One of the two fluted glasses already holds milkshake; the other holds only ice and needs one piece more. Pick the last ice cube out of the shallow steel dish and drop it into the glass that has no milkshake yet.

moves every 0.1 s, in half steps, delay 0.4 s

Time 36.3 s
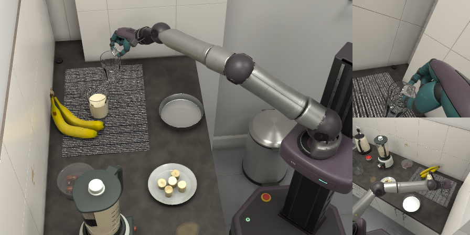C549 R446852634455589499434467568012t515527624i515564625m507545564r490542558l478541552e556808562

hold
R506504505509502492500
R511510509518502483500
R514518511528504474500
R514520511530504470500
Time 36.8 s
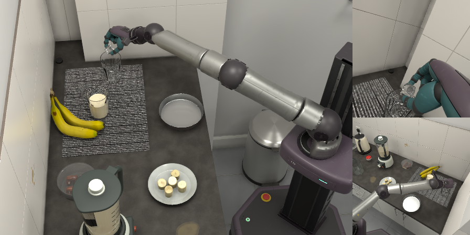C549 R443852636453588501436466569012t515527624i515564625m507545564r490542558l478541552e555812563

R511522509529504472500
R506518505523504477500
R503512502
R503504500
hold
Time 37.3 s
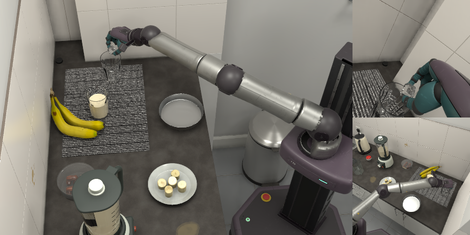C549 R445856639469593517432465565012t515527624i515564625m507545564r490542558l478541552e552817560

hold
hold
hold
Rt500504499i500496499
Rt499500500i500499500
Rt500498500i500502500
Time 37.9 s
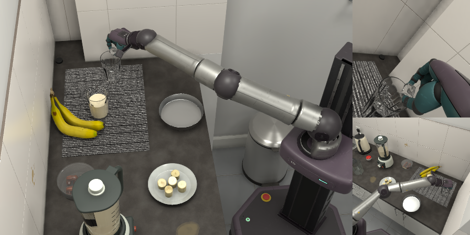C549 R446858640474594523431466563012t515527624i515564625m507545564r490542558l478541552e551820560

Rt500496500i500504500
Rt500490500i500512500m500500502r500500502l500500502
Rm500499505r500500503l500500503
Rt500494500m500500506r500500504l500500503
Rm500500506r500500503l501498503
Rm500499505l501498503
Rr500500502l501499503
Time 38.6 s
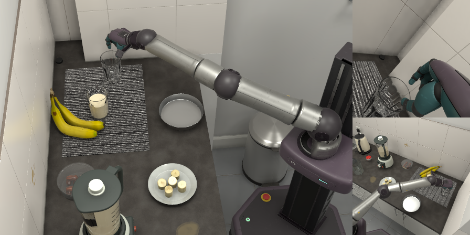C549 R446858640474594523431466563026t515518624i515575626m507545566r490542559l478541554e551820560

Rr500500502
Rl500500502
R503492500r500499501
R504478498r500499501
R510456497
R516428492r500499501
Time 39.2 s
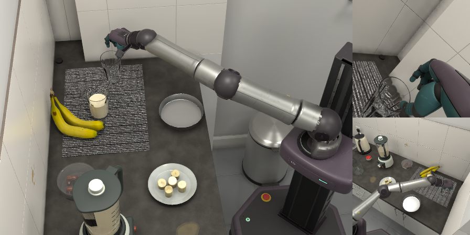C549 R446858640474594523431466563029t515516624i515577626m507543574r490542564l479539559e551820560

R524414488
R529408485e513450477
R531422486501500498500
R524440488
R517464491
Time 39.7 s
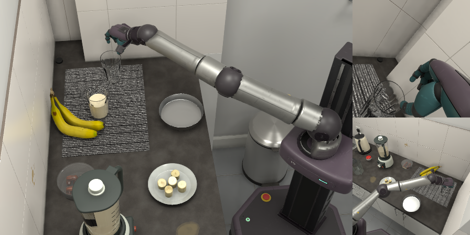C549 R447848639474594523431466563029t515516624i515577626m507543574r490540566l478539560e553814559

R510482497500500500500
hold
R503496500
hold
hold
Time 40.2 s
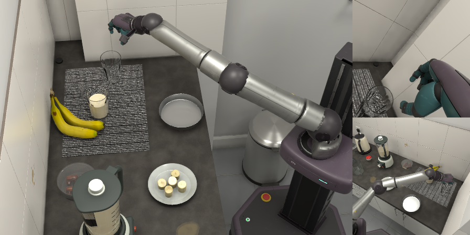C549 R451837637475594523430466563029t515516624i515577626m507543574r490540566l478539560e555807554

hold
hold
hold
R504496498
hold
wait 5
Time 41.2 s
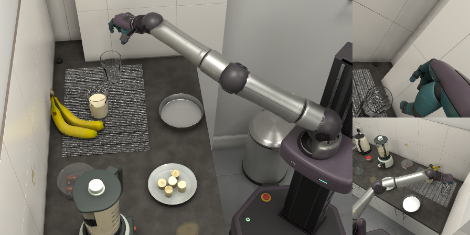C549 R452836636475594523430466563029t515516624i515577626m507543574r490540566l478539560e555807554

hold
hold
hold
hold
hold
